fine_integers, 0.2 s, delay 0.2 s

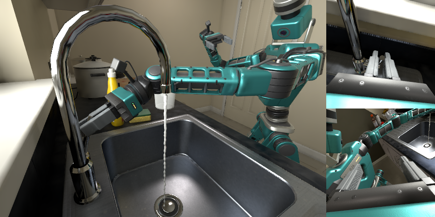R 337 -46 1227, -49 82 -29, 87 42 -27, 94. L 628 683 1039, 57 70 -42, 77 -64 -2, 16. Camera 371 932 1208, 27 -89 -37, -96 -30 0
33742,-4589,122713,-11595,-15018,-5159,9400,62835,68299,103942,-21020,-9669,-13198,1584

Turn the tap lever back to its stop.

33819,-4552,122686,-11599,-15013,-5152,9400,64692,70069,104241,-21012,-9686,-13204,983
